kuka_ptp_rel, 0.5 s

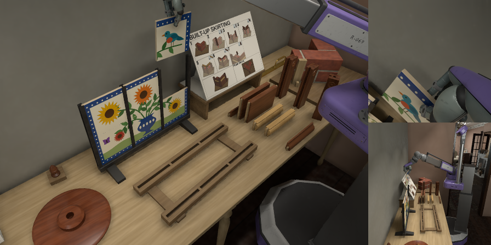R joints -59 111 232 -23 -80 35, 490 631 508, 2 -1 -100, 93 37 1, 3, tips 16 35 122, 23 54 121, 2 52 121, -8 29 71, -16 29 62. Torso joints 708. Base. Camera -403 978 904, 68 -30 -68, -40 -92 0

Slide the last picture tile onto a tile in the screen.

PTP_REL {A1 0.04, A2 -0.32, A3 -2.1, A4 0.11, A5 0.59, A6 0.19}
GRIP(0.0)
